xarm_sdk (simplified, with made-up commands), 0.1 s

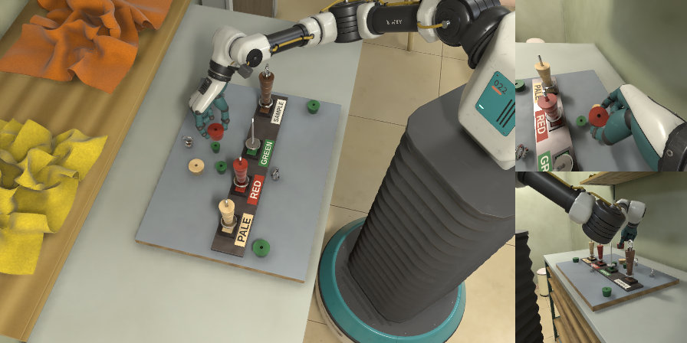R 480 -424 153, -1 37 -93, 100 1 0, 20, tips 15 21 124, 15 70 125, 7 43 64, -9 41 57, -21 41 52. Base. Camera 754 260 1162, -26 -44 -86, -86 50 0
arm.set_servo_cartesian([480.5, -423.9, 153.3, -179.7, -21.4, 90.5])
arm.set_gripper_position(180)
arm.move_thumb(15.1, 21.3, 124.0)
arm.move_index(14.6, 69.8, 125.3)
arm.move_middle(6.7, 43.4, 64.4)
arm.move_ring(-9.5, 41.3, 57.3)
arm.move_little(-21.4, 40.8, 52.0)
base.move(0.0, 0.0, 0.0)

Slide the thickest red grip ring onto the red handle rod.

arm.set_servo_cartesian([490.4, -378.3, 188.1, -179.9, -21.7, 80.9])
arm.set_gripper_position(50)
arm.move_thumb(15.4, 29.9, 122.9)
arm.move_index(15.8, 61.2, 123.7)
arm.move_middle(6.7, 44.4, 62.9)
arm.move_ring(-10.0, 41.8, 56.4)
arm.move_little(-21.1, 40.8, 52.0)
base.move(0.0, 0.1, 0.0)
